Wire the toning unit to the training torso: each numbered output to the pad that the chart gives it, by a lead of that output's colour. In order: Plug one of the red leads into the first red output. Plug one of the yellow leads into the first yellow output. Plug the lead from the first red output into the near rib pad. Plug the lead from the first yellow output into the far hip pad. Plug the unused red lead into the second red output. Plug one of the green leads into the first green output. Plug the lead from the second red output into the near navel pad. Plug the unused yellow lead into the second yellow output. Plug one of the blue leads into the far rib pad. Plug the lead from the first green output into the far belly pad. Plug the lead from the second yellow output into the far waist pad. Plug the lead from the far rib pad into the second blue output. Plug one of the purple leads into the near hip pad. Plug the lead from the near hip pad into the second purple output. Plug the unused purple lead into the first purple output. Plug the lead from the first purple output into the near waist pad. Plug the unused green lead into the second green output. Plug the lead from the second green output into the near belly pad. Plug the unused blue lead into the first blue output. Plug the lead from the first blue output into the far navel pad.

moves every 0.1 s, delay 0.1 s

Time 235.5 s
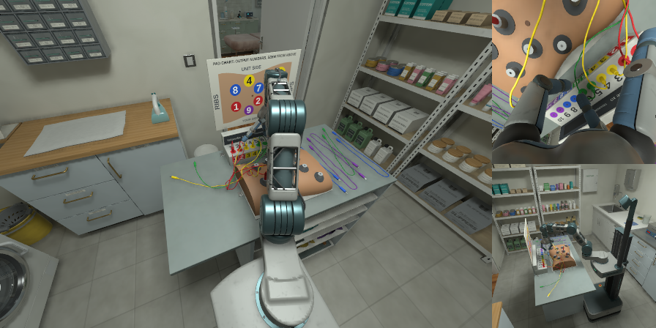C545 R533627422500600501475499597019t500480657i624500638m500519657r376500638e528558348

R560501465499540500500
R560502464500539500500
R559503465500539500500
R559503465499539500500
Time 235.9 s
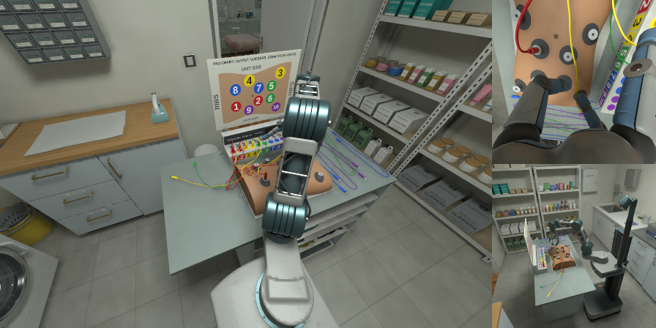C545 R558628407500600501533499594019t500480657i624500638m500519657r376500638e536553338

R559504465499539500500
R558507465499536500500
R558511466499531499500
R558516466500522499500
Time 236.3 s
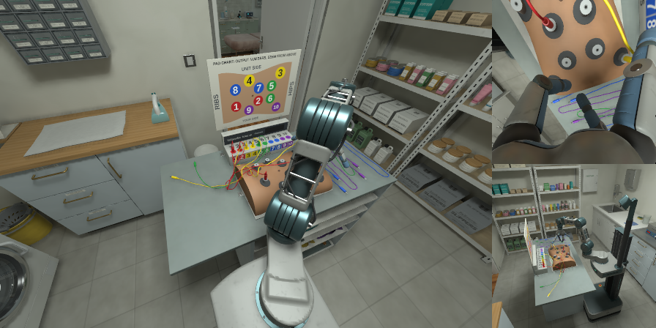C545 R583630392499600500578501562019t500480657i624500638m500519657r376500638e545553333

R557520467500513499500
R554525467500506500500
R551529469
R539529476
